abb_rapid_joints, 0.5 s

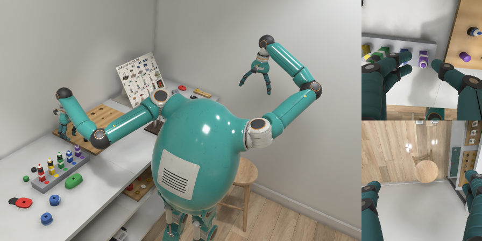R joints 115 51 -52 99 119 -115 -6, 361 -90 1234, 0 0 -100, 0 100 0, 126, tips 0 -75 146, 12 74 147, -12 74 147. L joints -56 22 88 98 -108 110 -69, -233 626 939, 1 -1 -100, 100 8 1, 29, tips 0 24 145, 12 -23 147, -12 -23 146. Torso joints 475. Base. Camera -1047 -434 1896, 74 39 -55, 52 -85 9
T_ROB_R: MoveAbsJ [115.5,51.3,-51.6,99.0,118.8,-115.4,-5.7], vmax, fine, tool0;
T_ROB_R: g_MoveTo 126.1;
T_ROB_R: Set_thumb [0.0,-74.9,145.6];
T_ROB_R: Set_index [11.5,73.6,146.7];
T_ROB_R: Set_middle [-11.5,73.6,146.7];
T_ROB_L: MoveAbsJ [-56.3,22.5,88.4,97.8,-108.1,110.3,-68.5], vmax, fine, tool0;
T_ROB_L: g_MoveTo 29.3;
T_ROB_L: Set_thumb [0.0,23.6,145.2];
T_ROB_L: Set_index [11.5,-22.8,146.7];
T_ROB_L: Set_middle [-11.5,-22.7,146.2];
Set_torso [474.9];
Set_base [0.0,0.0,0.0];

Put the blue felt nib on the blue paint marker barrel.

T_ROB_R: MoveAbsJ [115.3,51.3,-51.6,99.0,118.8,-115.3,-5.7], vmax, fine, tool0;
T_ROB_L: MoveAbsJ [-50.3,29.9,79.7,100.1,-110.7,107.1,0.1], vmax, fine, tool0;
T_ROB_L: g_MoveTo 29.4;
T_ROB_L: Set_thumb [0.0,22.8,145.2];
T_ROB_L: Set_index [11.5,-22.6,146.5];
T_ROB_L: Set_middle [-11.5,-22.7,146.3];
Set_base [0.1,0.0,0.0];
